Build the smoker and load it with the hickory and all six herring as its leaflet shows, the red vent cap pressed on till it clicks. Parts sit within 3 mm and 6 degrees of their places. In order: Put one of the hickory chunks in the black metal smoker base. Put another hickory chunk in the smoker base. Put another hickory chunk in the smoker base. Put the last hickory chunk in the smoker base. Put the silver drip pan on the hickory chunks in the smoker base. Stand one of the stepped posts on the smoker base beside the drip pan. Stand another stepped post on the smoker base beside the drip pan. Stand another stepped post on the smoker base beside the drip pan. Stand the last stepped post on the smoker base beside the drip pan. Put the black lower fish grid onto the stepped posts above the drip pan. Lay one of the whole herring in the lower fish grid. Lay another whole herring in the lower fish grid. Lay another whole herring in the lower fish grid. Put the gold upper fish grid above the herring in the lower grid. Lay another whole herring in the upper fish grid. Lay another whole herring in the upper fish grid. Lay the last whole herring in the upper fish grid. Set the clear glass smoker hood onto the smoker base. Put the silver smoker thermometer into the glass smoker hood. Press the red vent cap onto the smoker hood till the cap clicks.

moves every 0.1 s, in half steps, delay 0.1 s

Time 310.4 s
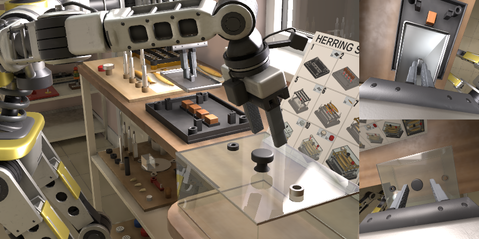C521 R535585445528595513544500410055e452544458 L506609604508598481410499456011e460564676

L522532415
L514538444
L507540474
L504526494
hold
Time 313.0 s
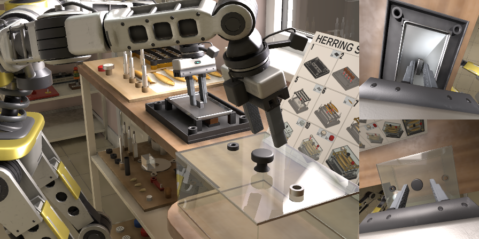C521 R535585445528595513544500410055e452544458 L510622588510598481410500456021e470571661

hold
L499490498
L500470500
L491454513
L477448539
L462450562497500499513e465472565
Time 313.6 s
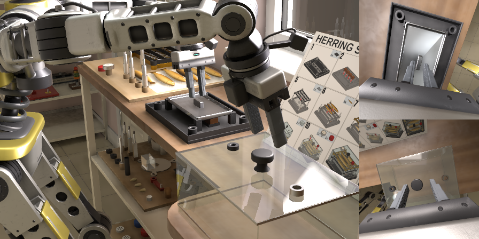C521 R535585444527595514544500410055e452544458 L509615590510598481410501456021e469568662

L454458577
L448466584495500498500
L447472585495500498500
L445474586495500498500
L446476588496500500500
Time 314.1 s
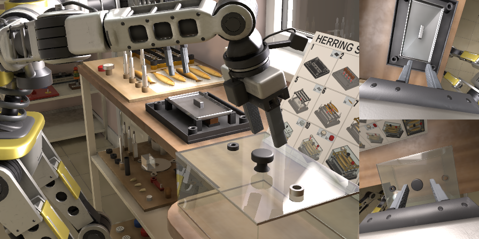C521 R535585445527595514544500410055e452544458 L495605610512597477410501456034e455563682

L446478588496500500500
L446478588495502498500
L444480589495502498500
L444480589495500498500
L446482588496500500500
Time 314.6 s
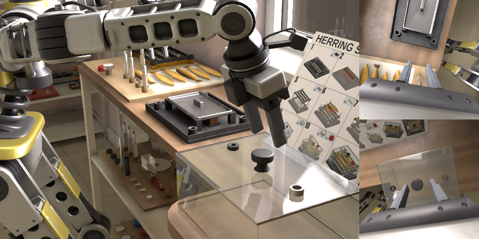C521 R535585445527595514544500410055e452544458 L480599633514595472410501456034e427561699

L447484590496500500500
L445486591495500498500
L444486589495500498500
L447492585496502500500e396494490
L452500582496502500500e413500483
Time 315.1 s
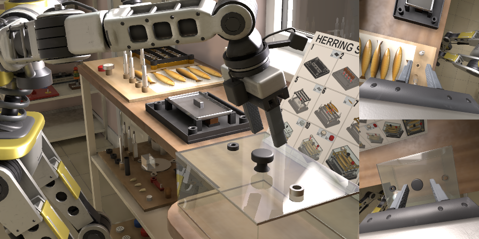C521 R535585445528595514544500410055e452544458 L465595657516593468410500456034e393558702

L460508567497500499500
L470518547
L483518524
hold
L501502502
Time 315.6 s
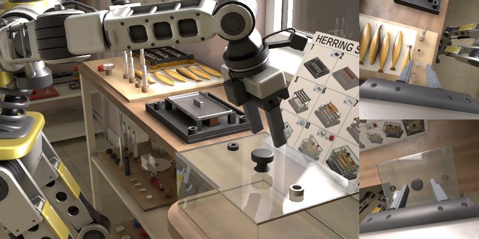C521 R535585445528595513544500410055e452544458 L456598670516593466410500457034e377557697

hold
hold
L500530500
L500558500
L498566501
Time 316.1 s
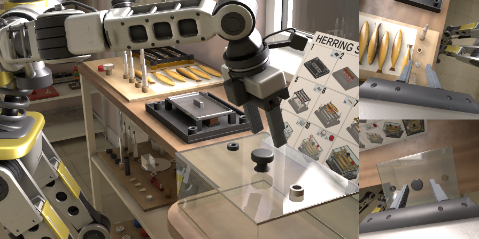C521 R535585445528595513544500410055e452544458 L457602670516593466410500457034e377557697

L498558501
L500544500
L500530500
L500516500
L500508500
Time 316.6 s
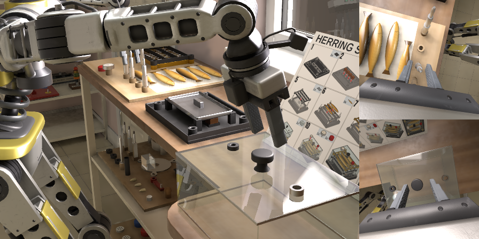C521 R535585445528595513544500410055e452544458 L457614670516593466410500457034e376556697

hold
L500502500
L500500500500500500466
hold
hold
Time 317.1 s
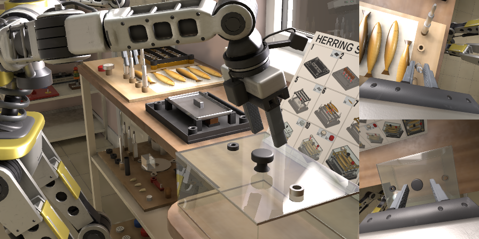C521 R535585445528595513544500410055e452544458 L457615670516593466410500457013e377556697

L500500500
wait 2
L500478500e497506499
L503458496e498510501
L525448478
L550450457
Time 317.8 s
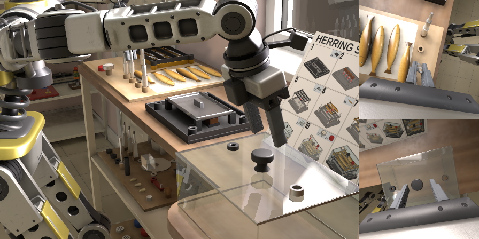C521 R535585445528595513544500410055e452544458 L457609669517593466410500456012e376557697

L570462440
L582478432
L587490427
L588494426
L586496425
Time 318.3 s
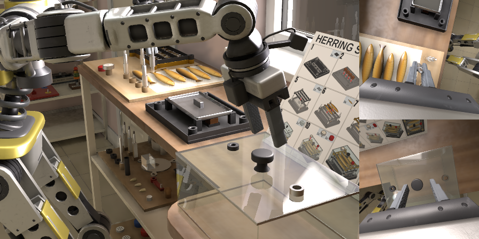C521 R535585445527595513544500410055e452543458 L478602653516593466410500457012e401559702

L585498424
L581498421
L579498417
L577498417
L573500414
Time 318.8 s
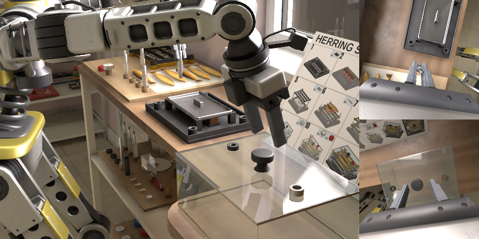C521 R535585445528595513544500410055e452543458 L500602632516593466410500457012e433562696

Re501500502 L569500411e589494437
L567500410
L563498408
L560498405
L559498403
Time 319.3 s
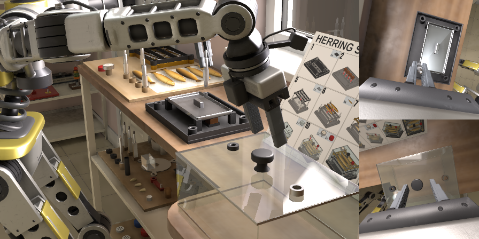C521 R535585445528595513544500410055e452543458 L519601607516593466410499457012e458562679

L556500402
L556504402
L554508403
L552514407
L546522418
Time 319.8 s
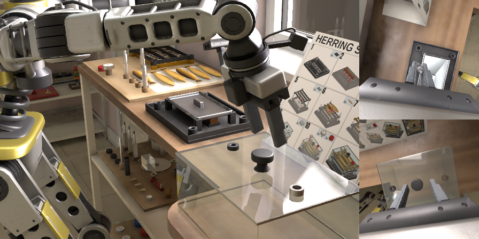C521 R535585445528595513544500410055e452543458 L534602581515593466410499457012e474561653

L534530443
L521532467
L510520488
L504506498
hold
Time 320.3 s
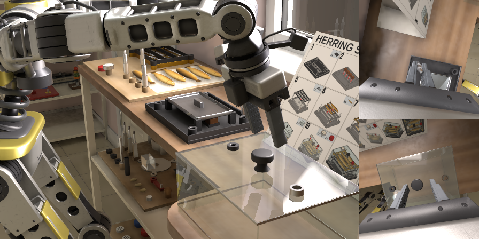C521 R535585445528595513544500410055e452543458 L540608570516593466410500457012e478563636

hold
L501506502
L501512502
L501518502
L500520500
L500520500
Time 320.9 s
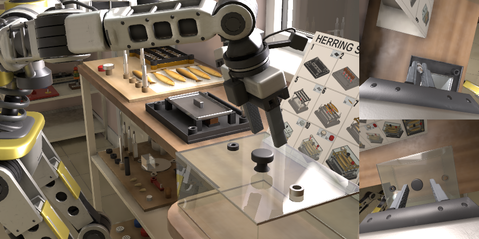C521 R535585445528595513544500410055e452543458 L540611570516593466410500457012e477564637

L500520500
L500518500
L500514500
hold
hold
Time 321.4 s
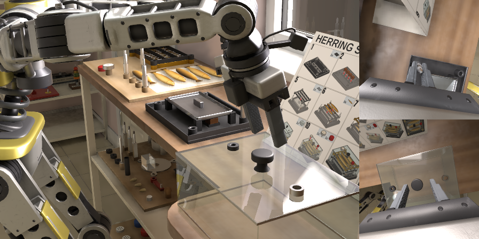C521 R535585445528595513544500410055e452543458 L540616570516593466410500457012e477567637

hold
L500502500500500500514
hold
L500502500
hold
L500488500
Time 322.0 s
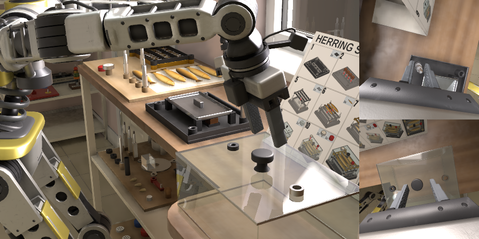C521 R535585445528595513544500410055e452543458 L540616570516593466410500457026e477567637

L500468500
L498442501
L496418504
L479418524500502500500
L451442554500506500500
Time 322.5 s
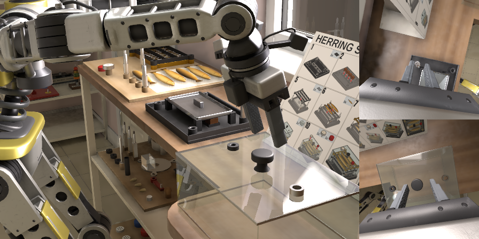C521 R535585445528595513544500410055e452543458 L539602571517593466410500457026e477561637

L431468577500512500508
L423482583501516502500
L421490583501520502500
L421494583499520503500
L420498585499520503500
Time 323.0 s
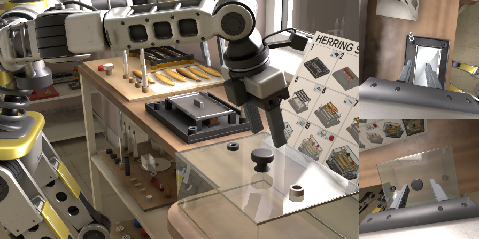C521 R535585445527595514544500410055e452543458 L520595591513593465405501469034e470559662

L421500587501520502500
L420500585501522502500
L420502585501522502500e425502578
L420504585501520502500e418500573
L420504585499520503500e413502564
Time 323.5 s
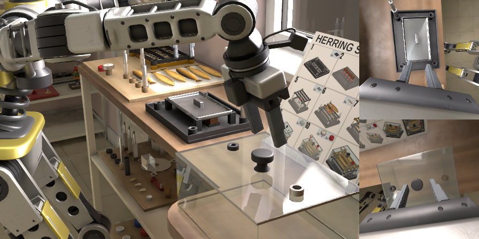C521 R535585445527595514544500410055e452543458 L499594613506593463401501486034e452561684

L420504585499520503500e406504558
L420504585501520502500e401500552
L422506582500518500500
L428510579501516502500
L438512567501512502500
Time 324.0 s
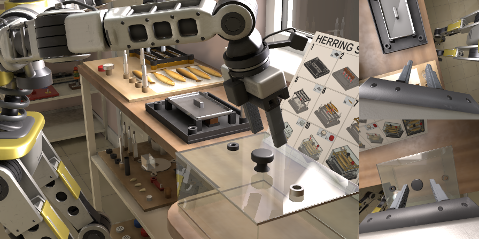C521 R535585445528595514544500410055e452543458 L477595635500593463400501503034e426561699

L455514549
L472514530
L488508513501502502500
hold
hold
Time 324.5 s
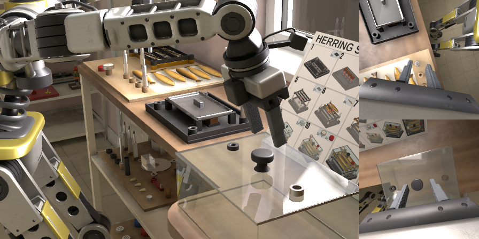C521 R535585445528595513544500410055e452543458 L469598644497593463400500508034e410560702

hold
L500530500
L500558500
L500566500
L500556500
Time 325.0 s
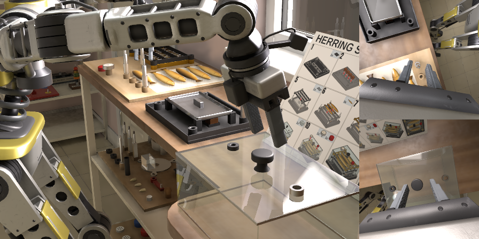C521 R535585445528595513544500410055e452543458 L469606644497593463400500508034e410561702

L500544500
L500530500
L500518500
L502508499
L500504500
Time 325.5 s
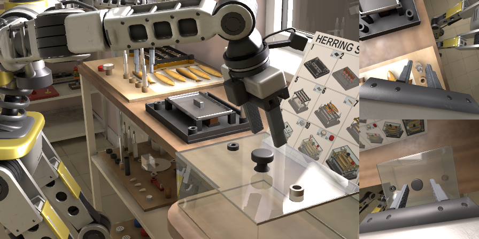C521 R535585445528595513544500410055e452543458 L469615644497593463400500508034e409562702

hold
hold
L500500500498500501466
hold
hold
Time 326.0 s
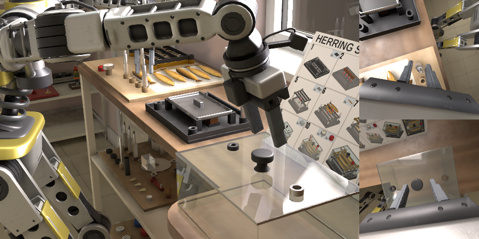C521 R535585445528595513544500410055e452543458 L469615644497593462400500508016e409562702

hold
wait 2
L500480500
L502460495
L511450472
L520450447
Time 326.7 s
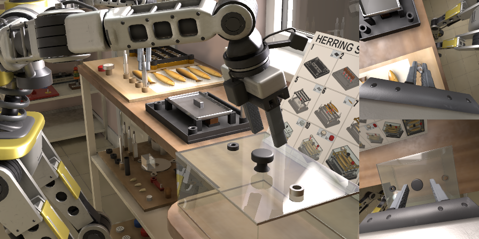C521 R535585445528595513544500410055e452543458 L469611643497593462400500507012e409561702

L529460425
L535472409e596502476
L537480401
L537484401
L537488401
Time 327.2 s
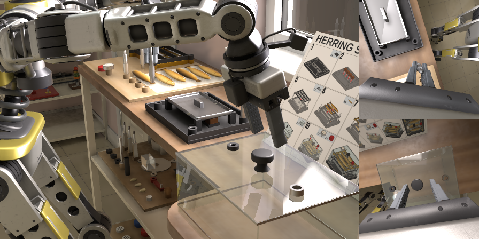C521 R535585445528595513544500410055e452544458 L477602623496593463400499508012e432562697

L537490401
L537492401
L537492401
L537494401
L537496401
